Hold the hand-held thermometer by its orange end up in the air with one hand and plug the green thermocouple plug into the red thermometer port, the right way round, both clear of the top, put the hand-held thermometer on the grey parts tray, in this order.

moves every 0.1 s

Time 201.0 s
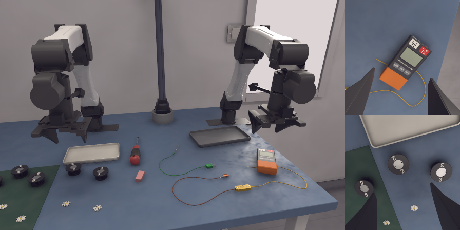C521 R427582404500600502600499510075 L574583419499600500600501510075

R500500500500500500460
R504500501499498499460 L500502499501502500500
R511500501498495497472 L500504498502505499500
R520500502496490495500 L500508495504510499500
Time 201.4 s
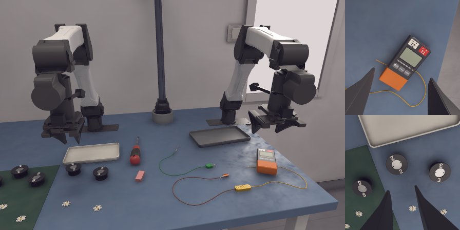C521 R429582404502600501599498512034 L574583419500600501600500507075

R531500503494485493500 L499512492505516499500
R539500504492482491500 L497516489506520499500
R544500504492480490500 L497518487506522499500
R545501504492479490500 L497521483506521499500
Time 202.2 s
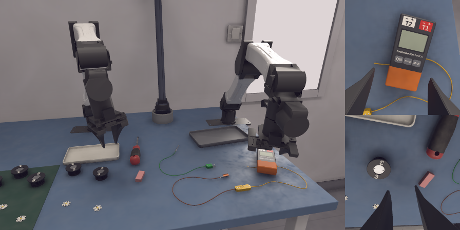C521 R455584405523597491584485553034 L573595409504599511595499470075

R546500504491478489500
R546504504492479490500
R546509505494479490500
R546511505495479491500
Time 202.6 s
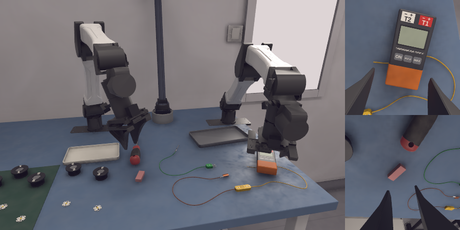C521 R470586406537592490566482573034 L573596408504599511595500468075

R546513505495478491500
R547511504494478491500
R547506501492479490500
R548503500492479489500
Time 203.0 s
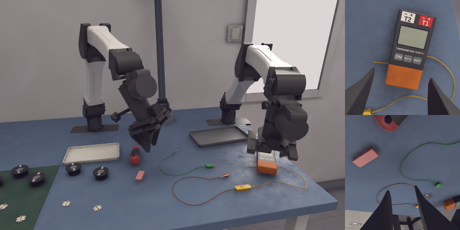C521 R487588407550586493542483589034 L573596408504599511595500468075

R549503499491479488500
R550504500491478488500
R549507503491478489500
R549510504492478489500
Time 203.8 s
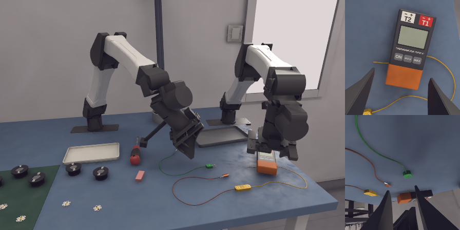C521 R518595409569572508492496600034 L573596408504599511595500467075

R531512502495486493500
R521508501497491495500
R513504500498495497500
hold
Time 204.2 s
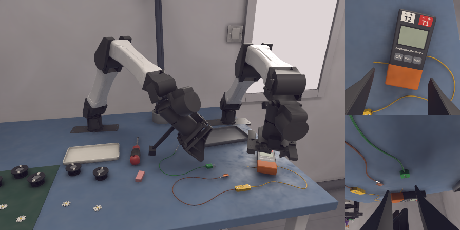C521 R523597409571569512483500599034 L573596408504599511595500467075

hold
R506502500 L500503499
R509504502501499499500 L499506494500501499500
R513507504502500498500 L499509489498500498500
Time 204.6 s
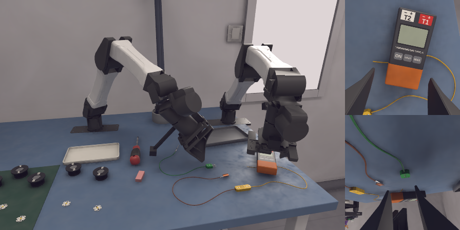C521 R524598409571569512483500598034 L573597407505599511595499467075

R519510507 L499513486497500498500
R523513509502500497500 L499516486497499498500
R520519511503500498500 L499520490499499498500
R513523510503500500500 L499523495501500498500
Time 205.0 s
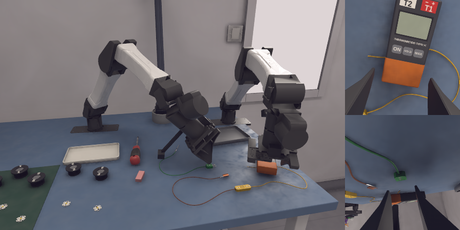C521 R530601412573567513483499599034 L573601404506599509595497468075

R507523508 L499523498
R502521506 L499522501
R500519504 L500519503
R499516504 L500516503
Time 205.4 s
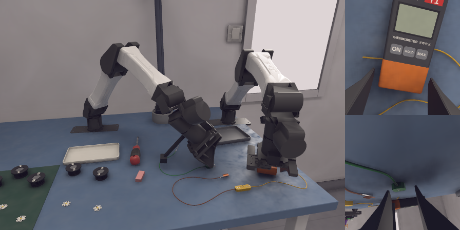C521 R531605412573567514483498599034 L573606402507599508595496468075

hold
R500510504502500501500
R500509503
hold
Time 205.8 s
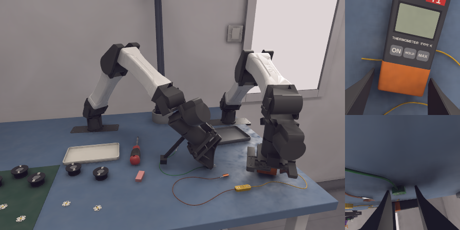C521 R531606413573567514483498599034 L573607403507599508595496468075

R499508503
R498507499
R497505496501499501500
R497504495500499500500
R498503494
R498503495
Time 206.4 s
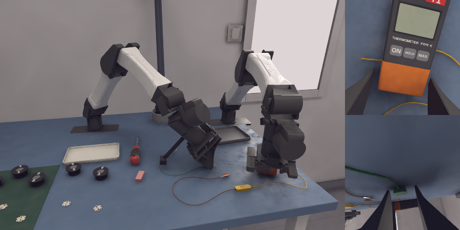C521 R531606411573567514483498598034 L573607403507599508595496468075

hold
hold
hold
R500503498500500500466 L500507502502500500460
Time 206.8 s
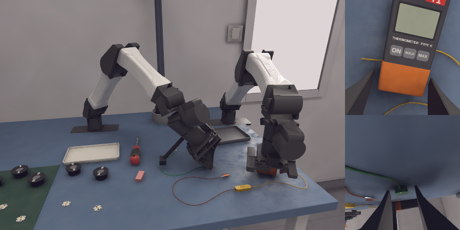C521 R530606411573567514483498599034 L573607403507599508595496468073

L500507502502500500460
L499506502501500499460
L499506501501500499490
R498501499500501501500 L500500501500499500490
R495497501500502501500 L500489499499499500490
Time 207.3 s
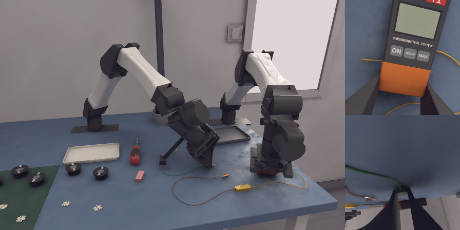C521 R531606411573567514483498599015 L573607403507599509595496468056

R493492503500504502500 L498480498498497501500
R493486505500504501500 L497473499498493502500
R494480505500505500500 L495471500498488502500
R496475505499505499500 L494472503498484502500
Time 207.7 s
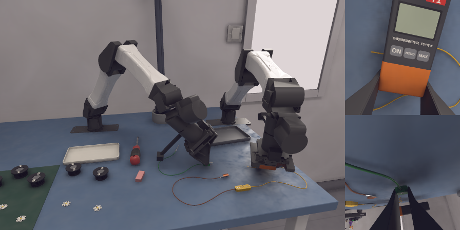C521 R529603413573568511488497599015 L571602402504600508597498476056

R495475506498506498500 L494476507499480502500
R494478507498506498500 L493480511501478502500
R493482508499506499500 L492481512501476501500
R492485508500506499500 L491480511501476501500
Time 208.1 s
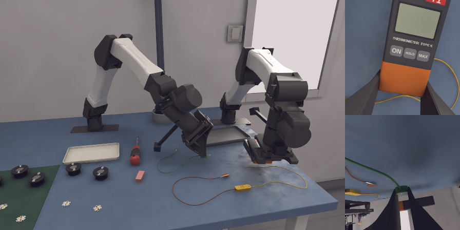C521 R526598415574567506494498600015 L569599405500600509600500501056

R492485508500507499500 L490479510500476502500
R491485508499507499500 L490481510500476502500
R492485508499507499500 L491484509499476502500
R491485508499506499500 L491486508499475502500
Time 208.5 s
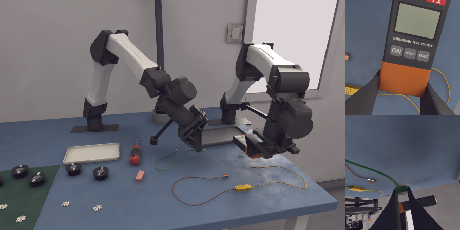C521 R524595417574567501501497600015 L566595406497600508597501525056

R491486508499506499500 L491487506499475503500
R491486507499507499500 L490488506499475503500
R491486507499507499500 L489489506499476503500
R491486507499507499500 L489489505499476503500
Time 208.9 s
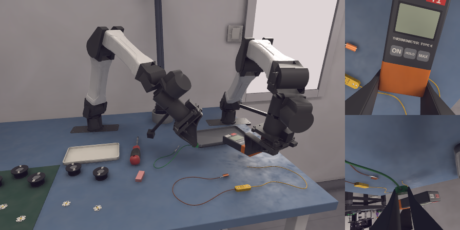C521 R520591419574567495509498600015 L562593408492600506584503554056

R491485507500507499500 L489489505499475503500
R492485507500507499500 L490489505499475503500
R492485508500507500500 L489490505499475503500
R490487510500506500500 L489490504499476503500
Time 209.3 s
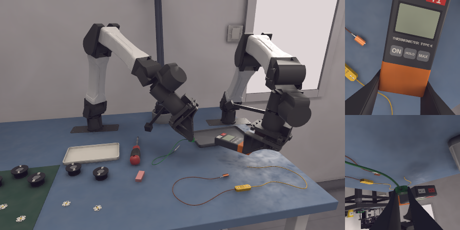C521 R517587422573567489517497598015 L559592409490599503565504575056

R490489510500506501500 L488490504499476504500
R490491510501506501500 L486490504499476504500
R495490508501505501500 L485490505499477504500
R500489504500505500500 L487490504498477504500
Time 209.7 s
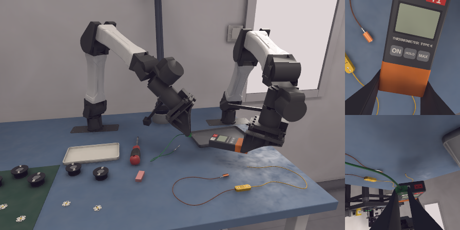C521 R515584424572568485523497597015 L556591410487599500545505589056

R504492502 L488491504498481503500
R506498500500502500500 L489491503498485503500
R506500499500501500500 L491492502499491503500
hold
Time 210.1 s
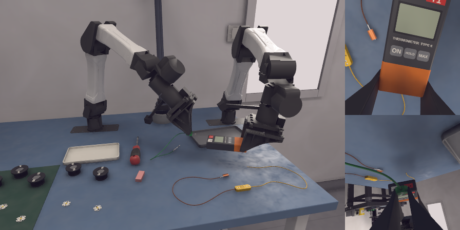C521 R516584424571568483526497597015 L554590410487599498527506596056

hold
hold
hold
hold
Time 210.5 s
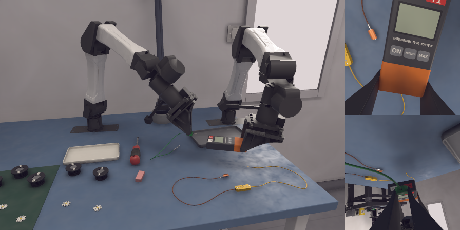C521 R516584424571568483525497597015 L554590410487599498526506596056

hold
hold
hold
hold
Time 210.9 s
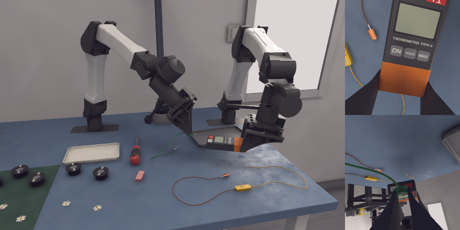C521 R516584424571568483525497597015 L554590410487599498526506596056

hold
R505507499
R507513499
R512515499500500499500
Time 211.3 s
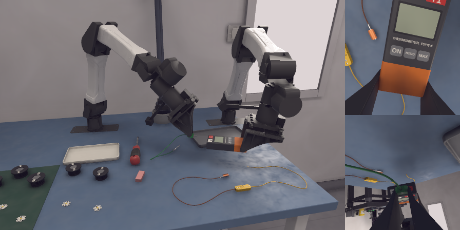C521 R517585424571568483526497597015 L554590410487599498526506596056

R516515499499500498500
R519511498499500497500
R520507497499500497500
R516505497500500499500
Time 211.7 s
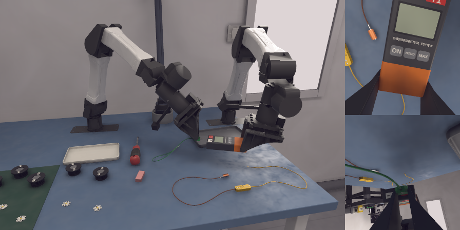C521 R523588423573566483525497597015 L554590410487599498526506596056

R513503498500500500500
R511500498
R509499499500501500500
hold
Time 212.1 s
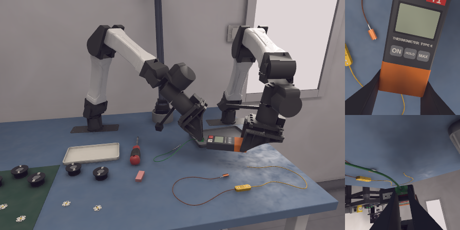C521 R526588423574565483525498597015 L554590410487599498526506596056

hold
hold
R507500500500499500500 L491492501498499505500
R511497500500499498500 L487491501499499507500
R521485496496498492500 L480490506502500509500
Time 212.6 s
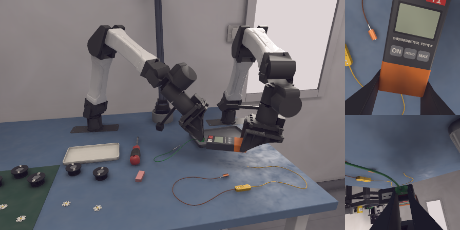C521 R526589423573566483525497597015 L554590410486599497526506596056

R532471492493497486500 L472488511504502512500
R543458490490496481500 L464487515506503515500
R552446488487495476500 L455484520508503519500
R558433488484493471500 L446481525510504523500
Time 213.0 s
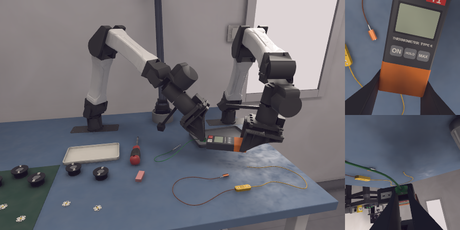C521 R527588422574565483525497597015 L553590411486599498526505596056

R565419487481492465500 L438478530512504527500
R573405487478491460500 L430474535515504531500
R580394488475490456500 L424471539517505534500
R579393488475489456500 L424471540
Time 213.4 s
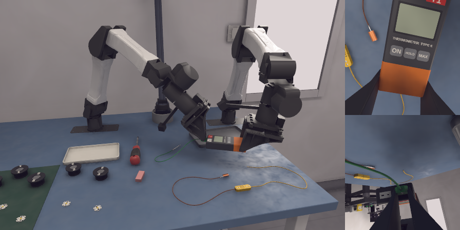C521 R529587422575563482525498597015 L552590411484599498526506596056

R577395488476490457500 L426471539
R571407489479491461500 L433475535515504529500
R564421489482492466500 L441478531512504526500
R556435490485493472500 L450482526510503522500
R548448491488495477500 L459485521508503518500
R539460492491496482500 L468487516506502514500
R530472494494498488500 L476489512503501510500
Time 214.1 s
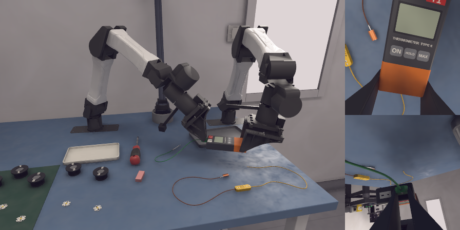C521 R529588422574565483525498597015 L553590411485599498526506596056

R520483496496499493500 L485491506501501506500
R509495499499500498500 L495493501499500502500
R497505501502501503500 L504495497497499498500
R489513504505502507500 L511496494496498496500
R494508503503501505500 L506496497497499498500
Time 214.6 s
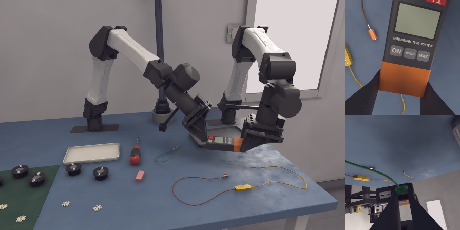C521 R528589422573566482525498597015 L554591410487599497526506596056

R502501502501500501500 L497495500499500501500
R503500501501500500500 L497495501
hold
L499495500
R503500500
hold
R503500501501500500521
hold
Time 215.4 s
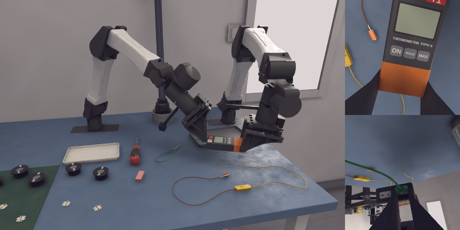C521 R528589422573566483525498597016 L554591410487599497526506596056

hold
hold
R502500501
R496497501 L499495503498499501500
R489493502500499500500 L499495508498497501500
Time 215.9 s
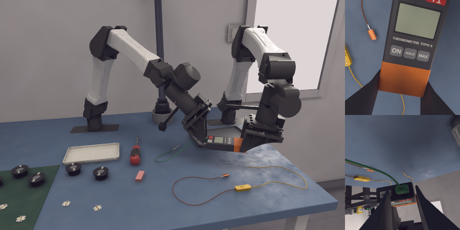C521 R528588421573566483525498597036 L554591411487599497525506597056

R480487503 L498495519498495502500
R471481502 L498495530499493503500
R464476499 L499496541498490503500
R459474496 L500498549498488503500
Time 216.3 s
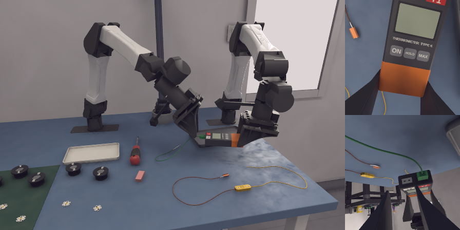C521 R521584422573566483525498597036 L554591419487599496519506598056

R456475494500499499500 L501501555498487503500
R457477493 L501504557499487504500
R465480494500499500500 L501505560500487504500
R474484496 L501505562500486504500
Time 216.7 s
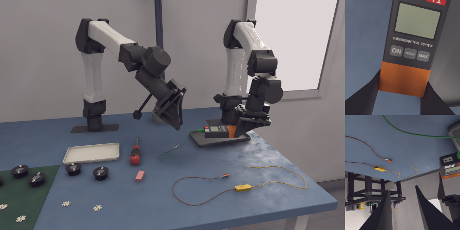C521 R506575419574566483524498597036 L557593442486599495503506600056

R484490499 L500506559499487504500
R491493500 L499509553499488503500
L499514543498489503500
R498494500 L499518535497491503500
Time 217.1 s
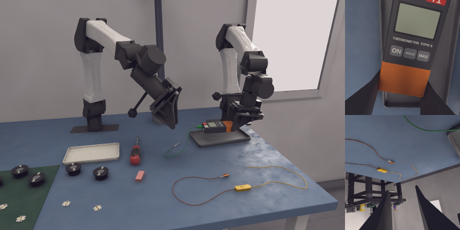C521 R503575419573567484524497597036 L558596459486599492490506599056

L499520524
L498520516
L497519509499498503500
L496517505500499503500
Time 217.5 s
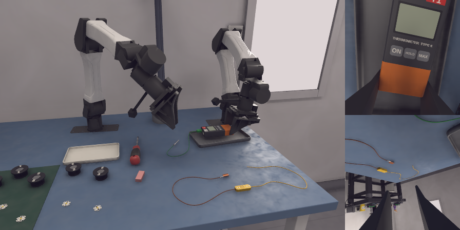C521 R503575419573567484524497597036 L559604466486599492486507599056

L496513501500499503500
L496509500
hold
L498504500
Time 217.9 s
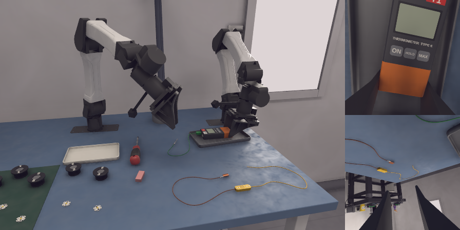C521 R503575419573567484524497597036 L558606466485599491486507599056

hold
hold
hold
hold
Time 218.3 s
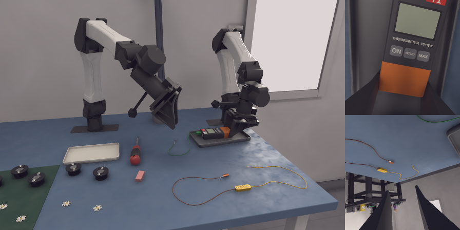C521 R503575419573567484524497597036 L558606466485598491485506599056

hold
hold
hold
hold
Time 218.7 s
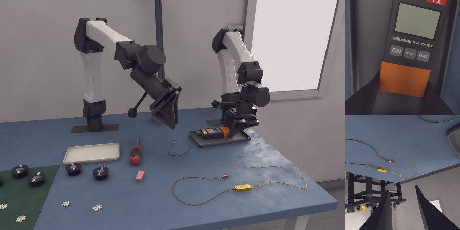C521 R503575419573567484524497597036 L558606466485598491485506599056

hold
hold
hold
hold
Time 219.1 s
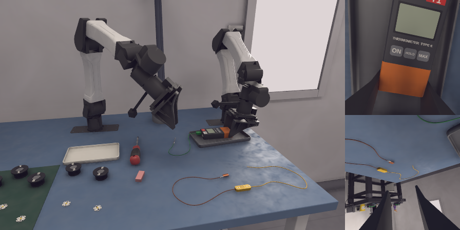C521 R503575419573567484524497597036 L558606466485598491485506599056

hold
hold
hold
hold
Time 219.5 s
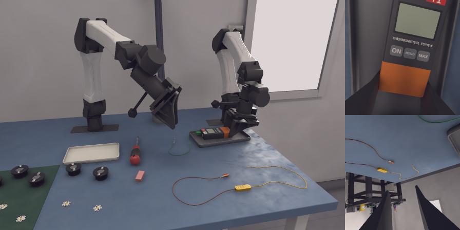C521 R503575419573567484524497597036 L558606466485598491485506599056

hold
L498503500500500501516
hold
hold
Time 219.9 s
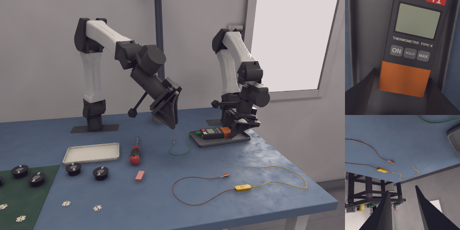C521 R503575419573567484524497597036 L558606466485598491486507599072

hold
L499499500500499501500
L500490498499499501500
L500477497498500500500
L500464495
